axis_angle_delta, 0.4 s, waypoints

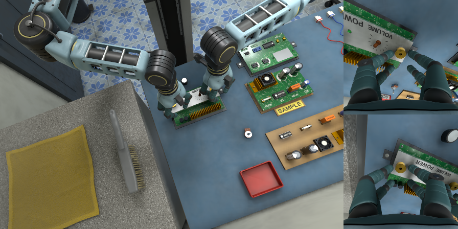R 481 -65 52, 7 4 -100, -51 86 0, 29, tips 19 -22 131, 19 23 131, -19 22 131, -19 -22 131. L 460 83 52, 7 4 -100, -52 86 0, 28, tips 19 22 131, 19 -22 131, -19 -22 131, -19 22 131. Base. Camera 731 -40 660, -35 -7 -93, 19 97 -14

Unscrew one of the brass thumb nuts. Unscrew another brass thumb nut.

right position: 0.0 0.0 0.0; rotation: 0.00 0.07 1.00 1.1; gripper: 0.3; thumb: 0.0 0.7 0.0; index: 0.0 -0.9 -0.1; middle: 0.0 -0.9 0.0; ring: 0.0 0.8 0.0
left position: 0.0 0.0 0.0; rotation: -0.01 0.06 1.00 1.0; gripper: 0.3; thumb: 0.0 -0.8 0.0; index: 0.0 0.7 0.0; middle: 0.0 0.7 0.0; ring: 0.0 -0.7 0.0
base: 0.0 0.0 0.0
